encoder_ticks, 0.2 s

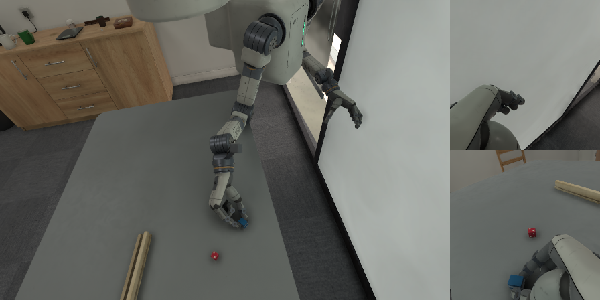R joints -13 6 74 109 29 -56 47, 233 -592 764, 74 -10 -66, -16 -99 -3, 3, tips 16 34 125, 16 61 126, 7 44 67, -10 41 60, -21 40 54. L joints -27 26 -27 120 0 -24 73, 318 19 690, 20 -76 -62, -97 -25 -1, 96, tips 15 12 123, 21 -106 124, 4 -106 125, -13 -107 122, -28 -104 102. Torso joints 471. Camera 439 -810 1365, -48 49 -72, 79 59 -13
1906,2122,2890,3290,2384,1407,2583,3,16,34,125,16,61,126,7,44,67,-10,41,60,-21,40,54,1740,2340,1743,3418,2052,1772,2876,96,15,12,123,21,-106,124,4,-106,125,-13,-107,122,-28,-104,102,471

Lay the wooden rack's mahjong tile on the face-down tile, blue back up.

1904,2126,2888,3291,2383,1399,2582,4,16,32,125,15,63,126,6,44,68,-10,41,60,-21,41,54,1740,2340,1743,3418,2052,1771,2876,96,15,12,123,21,-106,124,4,-106,125,-13,-107,122,-28,-104,102,470
